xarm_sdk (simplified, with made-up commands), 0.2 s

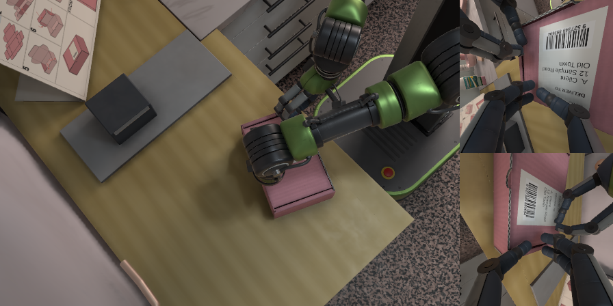R 471 -72 971, 70 -9 -71, 71 -8 70, 15, tips 0 -16 145, 12 16 146, -12 15 146. L 558 -64 967, -33 -56 -76, 38 65 -66, 2, tips 0 8 144, 12 -11 147, -12 -11 146. Base. Camera 773 222 1996, -13 -29 -95, -76 65 -9
right.set_servo_cartesian([470.9, -72.2, 970.6, 135.4, 0.2, 83.0])
right.set_gripper_position(98)
right.move_thumb(0.0, -16.3, 145.4)
right.move_index(11.5, 15.5, 146.3)
right.move_middle(-11.5, 15.2, 146.1)
left.set_servo_cartesian([557.6, -63.6, 967.5, -139.1, -0.1, 149.4])
left.set_gripper_position(14)
left.move_thumb(0.0, 8.4, 144.2)
left.move_index(11.5, -10.6, 146.5)
left.move_middle(-11.5, -10.9, 146.3)
base.move(0.0, 0.0, 0.0)

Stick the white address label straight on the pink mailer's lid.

right.set_servo_cartesian([469.9, -73.4, 963.8, 135.9, 0.4, 83.0])
right.set_gripper_position(236)
right.move_thumb(0.0, -37.1, 149.3)
right.move_index(11.5, 15.0, 146.2)
right.move_middle(-11.5, 14.7, 146.0)
left.set_servo_cartesian([569.7, -53.1, 963.8, -139.2, 0.0, 149.5])
left.set_gripper_position(128)
left.move_thumb(0.0, 25.4, 149.2)
left.move_index(11.5, -10.9, 146.7)
left.move_middle(-11.5, -11.2, 146.5)
base.move(0.1, 0.0, 0.0)
